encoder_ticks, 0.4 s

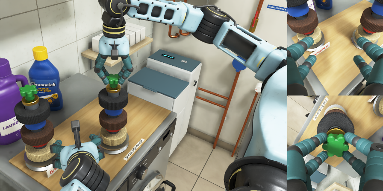R joints 102 21 -83 75 -82 104 -162, 519 -77 285, 0 0 -100, 78 62 0, 26, tips 19 -20 130, 19 22 130, -19 20 130, -19 -20 130. L joints 81 73 -99 133 -147 28 -39, 492 120 174, 66 -56 -50, -64 -77 0, 70, tips 19 43 131, 19 -43 131, -19 -43 131, -19 43 131. Torso joints 731. Base. Camera 130 452 678, 39 -72 -57, -85 -51 7
3212,2283,1105,2905,1118,3231,205,26,19,-20,130,19,22,130,-19,20,130,-19,-20,130,2972,2876,923,3556,376,2361,1600,70,19,43,131,19,-43,131,-19,-43,131,-19,43,131,731,0,0,2048

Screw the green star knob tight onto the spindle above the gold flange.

3213,2282,1105,2905,1118,3231,207,9,19,-7,126,19,4,124,-19,4,124,-19,-2,123,2972,2876,923,3557,376,2361,1600,69,19,43,131,19,-43,132,-19,-43,131,-19,43,131,731,0,0,2048
